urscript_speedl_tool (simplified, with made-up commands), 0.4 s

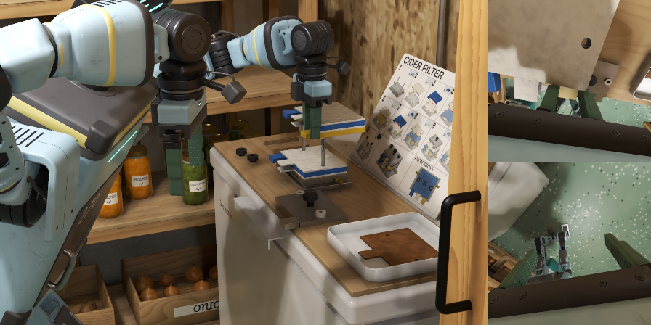R -100 446 1144, 0 100 0, -17 0 -99, 110. L 133 578 1714, 0 100 0, 32 0 -95, 29. Base. Camera 748, -1 35 94, 100 3 0

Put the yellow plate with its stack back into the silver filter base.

right: speedl(in_tool([0.000, 0.000, 0.000, 0.00, 0.00, 0.00]), a=5)
right: rq_move(0)
left: speedl(in_tool([-0.035, -0.105, 0.042, 0.00, 0.00, 0.00]), a=5)
left: rq_move(255)
set_base([0.000, 0.000, 0.000])
